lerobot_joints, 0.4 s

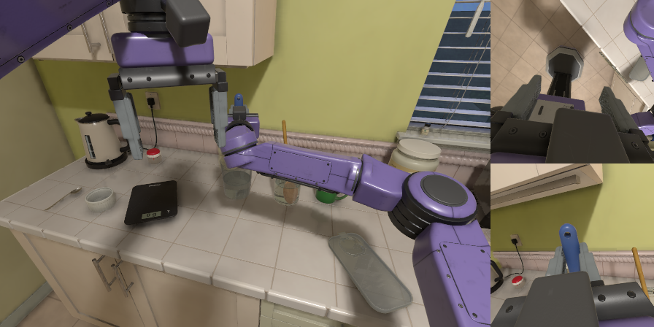R joints 110 37 80 87 -146 -78 111, 744 -219 357, 95 -29 9, -29 -96 0, 24. L joints 155 -13 47 39 53 -152 107, 423 -38 431, 0 0 -100, 0 -100 0, 94. Torso joints 727. Head -19 30. Camera 136 -29 558, 82 -28 -51, -33 -95 0
{"right_j1.pos": 110.2, "right_j2.pos": 36.6, "right_j3.pos": 79.9, "right_j4.pos": 87.1, "right_j5.pos": -146.4, "right_j6.pos": -78.0, "right_j7.pos": 111.0, "right_grip.pos": 25, "left_j1.pos": 155.0, "left_j2.pos": -13.3, "left_j3.pos": 47.1, "left_j4.pos": 38.6, "left_j5.pos": 53.1, "left_j6.pos": -152.3, "left_j7.pos": 107.0, "left_grip.pos": 100, "t1.pos": 727.0, "pan.pos": -19.0, "tilt.pos": 30.4}

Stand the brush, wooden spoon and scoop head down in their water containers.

{"right_j1.pos": 105.1, "right_j2.pos": 28.7, "right_j3.pos": 70.8, "right_j4.pos": 79.7, "right_j5.pos": -155.1, "right_j6.pos": -85.3, "right_j7.pos": 128.2, "right_grip.pos": 15, "left_j1.pos": 155.2, "left_j2.pos": -13.2, "left_j3.pos": 47.1, "left_j4.pos": 38.9, "left_j5.pos": 52.8, "left_j6.pos": -151.8, "left_j7.pos": 106.7, "left_grip.pos": 100, "t1.pos": 727.3, "pan.pos": -19.0, "tilt.pos": 30.4}
